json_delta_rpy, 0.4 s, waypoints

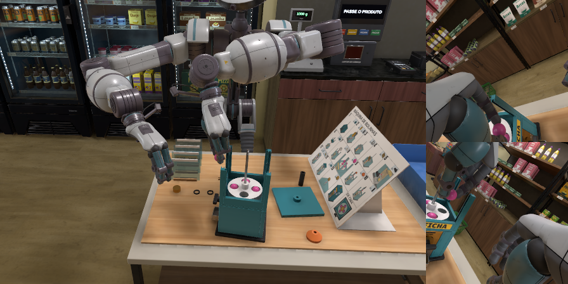R 853 -257 208, 25 18 -95, 79 54 31, 20, tips 22 38 153, 34 78 154, 9 79 154. L 819 -86 264, -5 13 -99, -93 -36 0, 9, tips 21 -36 153, 24 -76 154, 9 -55 79. Base. Camera 1608 -92 764, -87 -1 -50, -2 100 1

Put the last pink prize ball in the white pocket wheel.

{"right": {"position": {"x": 0.0, "y": 0.2, "z": 0.2}, "thumb": {"thumb_x": 0.2, "thumb_y": 0.1, "thumb_z": 0.0}, "middle": {"middle_x": 0.0, "middle_y": 0.4, "middle_z": 0.0}}, "left": {"position": {"x": 51.1, "y": 55.7, "z": 28.6}, "rotation": {"roll": 2.9, "pitch": 1.0, "yaw": 11.3}, "grip": 0.00, "thumb": {"thumb_x": 0.8, "thumb_y": -8.6, "thumb_z": -2.4}, "index": {"index_x": 1.2, "index_y": 8.0, "index_z": -2.2}, "middle": {"middle_x": -0.1, "middle_y": 0.0, "middle_z": -0.1}}}
